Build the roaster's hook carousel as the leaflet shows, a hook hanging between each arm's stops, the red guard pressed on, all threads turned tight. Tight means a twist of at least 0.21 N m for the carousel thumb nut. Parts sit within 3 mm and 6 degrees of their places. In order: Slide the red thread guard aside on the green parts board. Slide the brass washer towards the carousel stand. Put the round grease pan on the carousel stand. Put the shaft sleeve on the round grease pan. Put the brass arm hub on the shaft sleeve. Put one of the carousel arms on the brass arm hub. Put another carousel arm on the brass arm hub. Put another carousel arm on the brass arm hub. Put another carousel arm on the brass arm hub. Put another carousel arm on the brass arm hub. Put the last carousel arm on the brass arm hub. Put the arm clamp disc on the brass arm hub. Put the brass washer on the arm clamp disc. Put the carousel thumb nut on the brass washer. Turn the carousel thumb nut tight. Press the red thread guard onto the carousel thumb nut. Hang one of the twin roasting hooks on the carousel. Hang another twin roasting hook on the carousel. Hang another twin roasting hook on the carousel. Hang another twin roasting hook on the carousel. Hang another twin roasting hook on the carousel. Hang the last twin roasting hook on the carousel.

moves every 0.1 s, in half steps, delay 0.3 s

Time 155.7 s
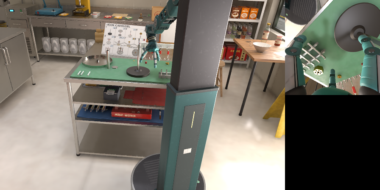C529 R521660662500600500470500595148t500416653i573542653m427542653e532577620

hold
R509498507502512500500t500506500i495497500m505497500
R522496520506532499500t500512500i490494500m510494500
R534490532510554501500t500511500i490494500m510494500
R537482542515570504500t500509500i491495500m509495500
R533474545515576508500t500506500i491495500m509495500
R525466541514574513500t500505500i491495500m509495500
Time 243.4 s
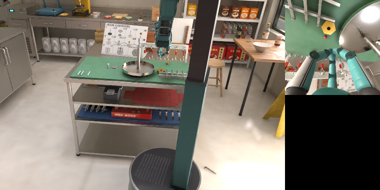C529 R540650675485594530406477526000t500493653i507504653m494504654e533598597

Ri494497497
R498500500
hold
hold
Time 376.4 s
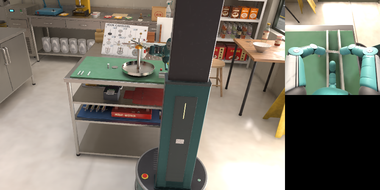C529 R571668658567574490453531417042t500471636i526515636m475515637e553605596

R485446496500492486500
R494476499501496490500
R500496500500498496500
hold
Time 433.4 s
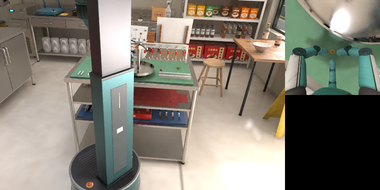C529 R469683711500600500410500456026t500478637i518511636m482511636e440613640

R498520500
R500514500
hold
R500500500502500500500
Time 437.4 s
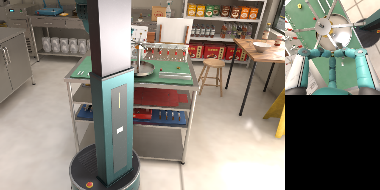C529 R476619673535594495414530460010t500488637i512507637m488507636e435623630

R510490465
hold
R500500500498502500500
hold
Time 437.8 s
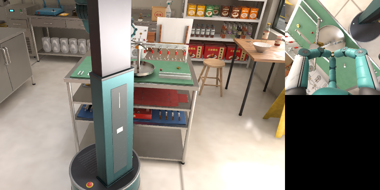C529 R481613653533594499407533485010t500488637i512507637m488507636e439625626

hold
R500494500e498494498
R500480500e500480498
R500466500e500466498
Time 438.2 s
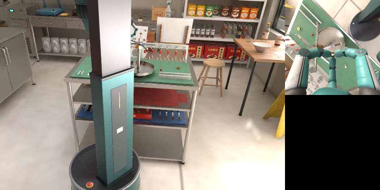C529 R482612652533594498406533487010t500488637i512507637m488507636e439625626

R500456500e500458502
R500446500e501452508
R500448500e501452508
R500456500e500458502
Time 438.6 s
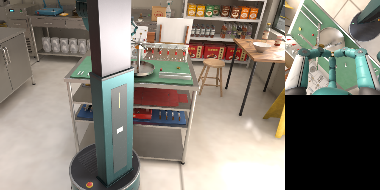C529 R482608652534594498406533487010t500488637i512507637m488507636e439621626

R500460500e500462498
R500458500e500458500
R500458500e500460498
R500458500e500460498
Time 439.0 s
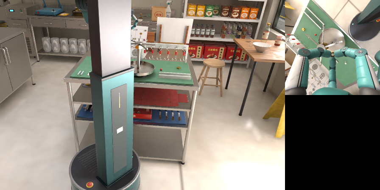C529 R482597652533594498406533487010t500488637i512507637m488507636e440610628

R500458500e500460498
R500458500e500458500
R500462500e498462496
R500472500e497470488
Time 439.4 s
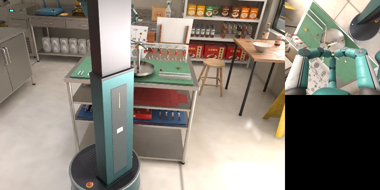C529 R482589652533594498406533487010t500488637i512507637m488507636e440601628

hold
R500498498
hold
hold
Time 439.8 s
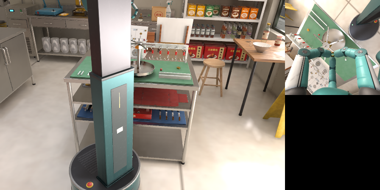C529 R482580652534594498407533487010t500488637i512507637m488507636e439593627

hold
R512518515496498504500
R524540532493498509500
R535562546493498513500
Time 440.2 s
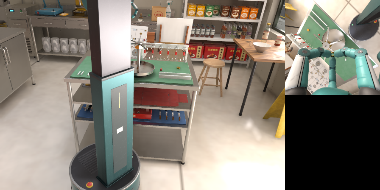C529 R482580652533594498406533487010t500488637i512507637m488507636e439592626

R543576556496496517500
R545586557500498522500
R543588556507502525500
R535584544509504525500
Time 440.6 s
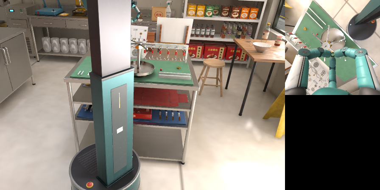C529 R486588658528596494405527485010t500488637i512507637m488507636e442593625

R528578533511506525500
R516562520508506519500
R507546507505504511500t500502499i495497496m504497497
R500526502
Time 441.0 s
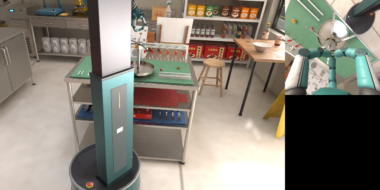C529 R494607669510599496401509486010t500488637i512507637m488507636e449592623

hold
hold
hold
R502504500502500500500
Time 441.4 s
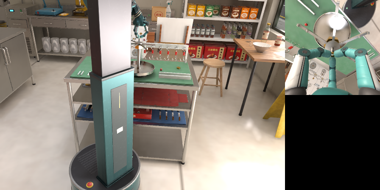C529 R496617672500600499401500489010t500488637i512507637m488507636e451593621

R502508500
R500510498
R500512498
R500518500
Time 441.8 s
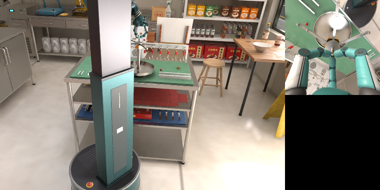C529 R496617672500600500401500489010t500488637i512507637m488507636e451593620

R500526500
R500530500
R500528500
R500516500
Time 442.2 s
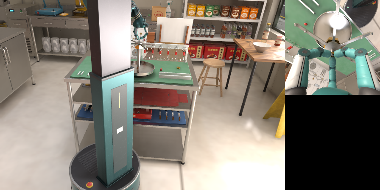C529 R496621672500600500401500489010t500487637i512507636m488507636e450594619

hold
hold
Rt500502499i498498498m502498498
Rt500500499i499500500m501500500
